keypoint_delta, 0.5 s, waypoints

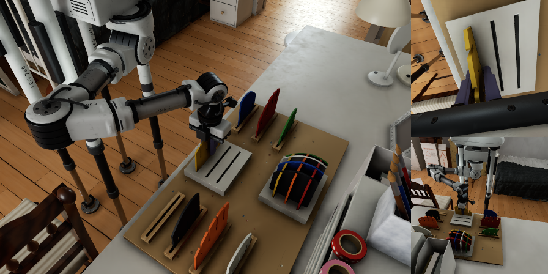R 15 696 597, -1 100 -1, 84 0 -55, 15. Base. Camera 773, 0 73 68, 100 -1 0

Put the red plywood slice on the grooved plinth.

R504409504500501500500501500 B500500500
